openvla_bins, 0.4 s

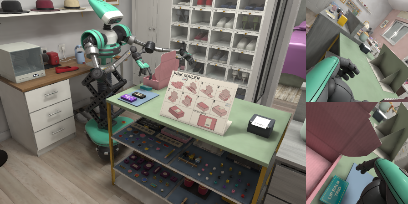R -62 -200 1833, -3 90 44, 79 29 -54, 95, tips 15 -8 124, 24 102 125, 6 102 126, -10 40 66, -21 39 60. L 284 -363 2042, -46 56 -69, -88 -21 42, 60, tips 15 -9 125, 21 -84 125, 4 -84 125, -12 -85 122, -27 -87 109. Base. Camera 1594, 3 -90 -44

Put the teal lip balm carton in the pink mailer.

136 158 150 105 122 144 253 128 128 128 128 128 128 128 128 128 128 128 128 128 128 128 128 128 128 128 128 128 159 128 128 128 128 128 128 128 128 128 128 128 128 128 128 128 128 128 128
